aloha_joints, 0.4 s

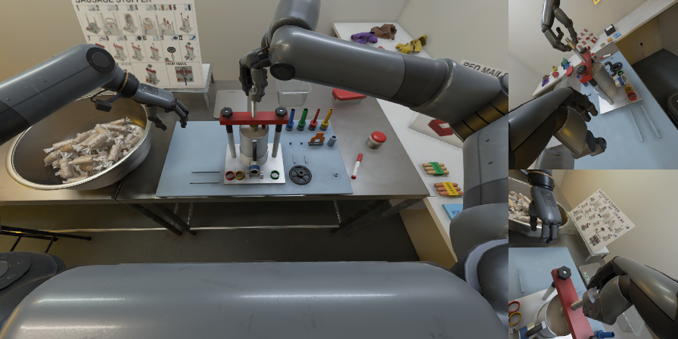R joints 74 54 -61 116 65 -69 45, 570 -2 330, 0 -1 -100, 82 57 -1, 22, tips 16 26 123, 25 64 124, 6 64 125, -13 40 63. L joints 43 79 -40 106 111 -63 -43, 549 257 233, 0 0 -100, -31 95 0, 42, tips 17 -18 123, 26 -77 124, 6 -76 124, -13 -41 66. Torso joints 774. Base. Head 0 58. Camera 119 -1 654, 52 0 -85, -1 -100 0
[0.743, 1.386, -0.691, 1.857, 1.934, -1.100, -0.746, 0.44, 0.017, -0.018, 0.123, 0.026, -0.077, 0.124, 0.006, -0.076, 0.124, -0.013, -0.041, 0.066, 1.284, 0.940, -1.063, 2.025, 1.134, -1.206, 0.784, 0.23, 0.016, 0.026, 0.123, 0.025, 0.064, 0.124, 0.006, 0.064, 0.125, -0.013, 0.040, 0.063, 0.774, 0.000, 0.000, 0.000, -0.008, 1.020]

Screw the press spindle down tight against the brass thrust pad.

[0.743, 1.387, -0.692, 1.859, 1.933, -1.099, -0.743, 0.44, 0.017, -0.018, 0.123, 0.027, -0.077, 0.124, 0.006, -0.076, 0.124, -0.013, -0.041, 0.066, 1.332, 0.841, -1.133, 2.038, 0.916, -1.507, 1.351, 0.07, 0.018, 0.043, 0.119, 0.024, 0.055, 0.122, 0.006, 0.052, 0.121, -0.013, 0.041, 0.058, 0.774, 0.000, 0.000, 0.000, -0.008, 1.020]
